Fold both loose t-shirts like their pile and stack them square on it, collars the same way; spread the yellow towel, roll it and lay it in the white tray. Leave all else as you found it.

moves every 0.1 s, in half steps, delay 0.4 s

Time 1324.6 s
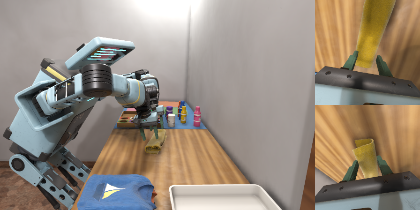C513 R495605500523596517404520517054e452524427 L503605536519598495403519517054e478537615

R502518500 L500518500
R500518500 L500520500
R500518500 L500520500
R500518500 L500518500
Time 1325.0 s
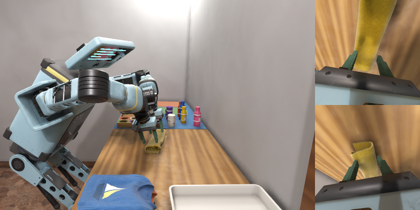C513 R495609499525594523404521520054e451528422 L502608535522597503404521519057e479537609

R502512500 L502510500
hold
L500500500
hold
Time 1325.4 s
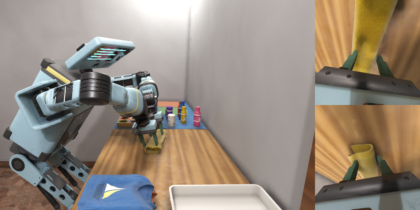C513 R495613500525594523404521520054e452530422 L502613535522597503404521520057e480540608

R500500500500500500494 L500500500500500500492
hold
R498502500500500500488 L498502500500500500493e499496496
Le500496498
R496504499500500502490 L496502499500500502492
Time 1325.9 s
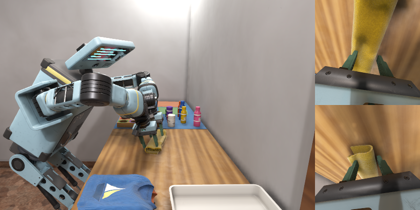C513 R495614500525594523404521520054e452531422 L503613535522597503404521520056e480540608

R498504502500500502490
R498502502500500500503 L498502502500500500500
hold
R500502500500500500497
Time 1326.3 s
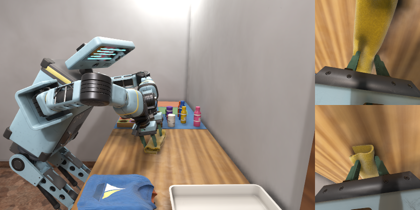C513 R495614500526594523404521520036e452531422 L502614535522597503404521520036e480540608

hold
R500502500500500500494 L500502500500500500494
R498502500
hold
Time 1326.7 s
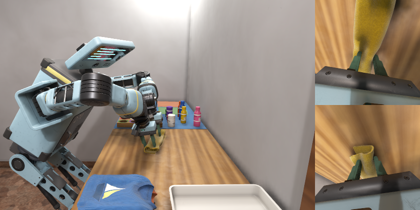C513 R495614500526594523404521520036e452531422 L502614535522597503404521520035e480540608

hold
R500502500500500502494 L500502502500500502493
R498502502
L500504502
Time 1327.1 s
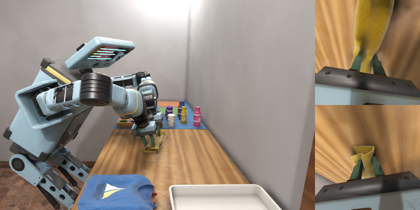C513 R495614500526594523404522520029e452531422 L502614535522597503404521520030e480540608

hold
R500504500500500500493 L500504500500500500493
hold
R498504500 L498506502
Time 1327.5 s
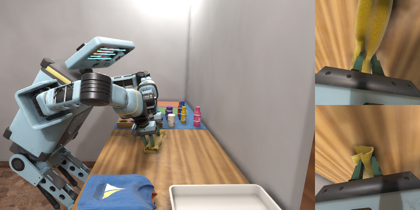C513 R494614500525594523404521520024e452531422 L502613535522598502404521520024e480540608

R498504500500500502490 L498508502502500500491
R498504500500500502490 L500506502502500500491
R498504500500500500496 L498510502
R498504500500500500492 L498510502500500502493
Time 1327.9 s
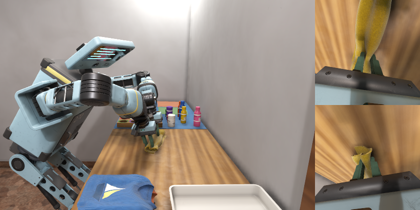C513 R494614500526594523404521520019e452531422 L501613535522597502404521520019e480540608

R500504500 L498508502
hold
hold
R500504500500500502493
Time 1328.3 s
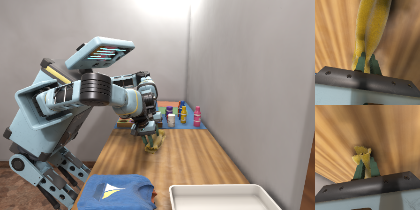C513 R494614500526594523404522520016e452531422 L501613535523597503404522520015e480540608

hold
hold
hold
R500498498500500502500 L500500502
R502488498501500504500 L502492502501500504500
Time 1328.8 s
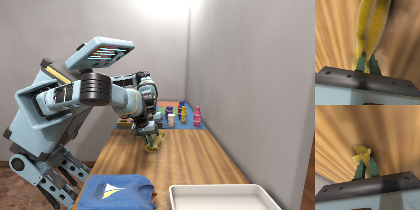C513 R494614500526594523404521520013e452531422 L501613535523597502404522520013e480540608

R502482498 L504486501501500506500
R502480498499500504500 L504480501
R504476499499500504500 L504476501502500502500
R504474499 L504474501502500502500
R505474497501500504500 L506472501501500504500e496480499
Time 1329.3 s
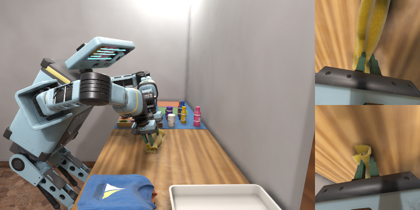C513 R494612500524594524404520520013e451530422 L501612535521598503404520520013e479539608

R505472497501500504500 L506472501501500504500
R505468497501500504500 L504470501501500504500
R503468496501500504500e492482501 L504468501501500504500
R502466498501500504500e493482503 L506466501501500504500
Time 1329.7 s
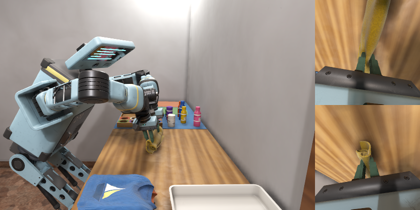C513 R495607500522595524404518520012e451529422 L502606535519598503404518520013e479537608

R502464498499500504500 L506464503503500507500
R505460497499500506500 L506462503
R505464497 L504464501501500504500
R503476496499500504500 L504476501
